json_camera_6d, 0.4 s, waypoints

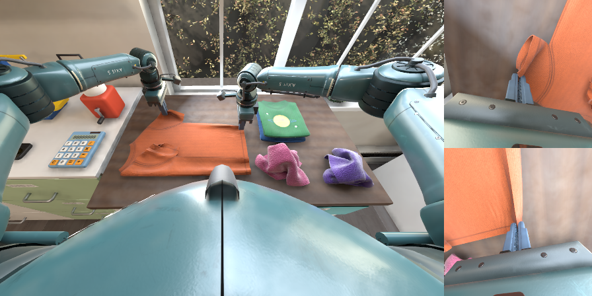R 79 -90 602, -1 54 84, -2 -84 54, 4. L -246 -157 636, -1 55 83, 2 83 -55, 4. Base. Head 0 54. Camera 1237, 0 -58 -81
{"right": {"position": [0.079, -0.090, 0.602], "rotation": [-1.000, 0.007, -0.017, -0.015, -0.840, 0.542], "gripper": 0.004}, "left": {"position": [-0.246, -0.157, 0.636], "rotation": [1.000, -0.010, 0.014, 0.017, 0.833, -0.553], "gripper": 0.004}, "base": [0.000, 0.000, 0.000], "head": [0.001, 0.950]}

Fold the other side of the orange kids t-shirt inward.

{"right": {"position": [0.079, -0.092, 0.587], "rotation": [-1.000, 0.004, -0.021, -0.013, -0.885, 0.465], "gripper": 0.000}, "left": {"position": [-0.246, -0.161, 0.596], "rotation": [1.000, -0.012, 0.014, 0.018, 0.869, -0.494], "gripper": 0.000}, "base": [0.000, 0.000, 0.000], "head": [0.001, 0.950]}
